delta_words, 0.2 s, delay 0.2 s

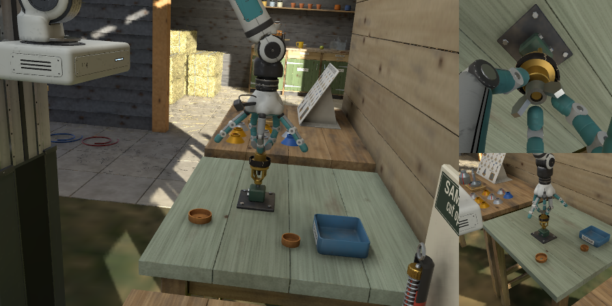R 104 319 1112, 0 100 0, 19 0 98, 34, tips 0 -24 147, 113 -37 129, 15 20 147, -15 20 147, -113 -37 129. Base. Camera 483, 2 30 95, 100 -6 0

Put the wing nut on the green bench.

R right 0 tipaway 0 close 15t500508500i500500500m494494500r506494500l500500500 B500500500
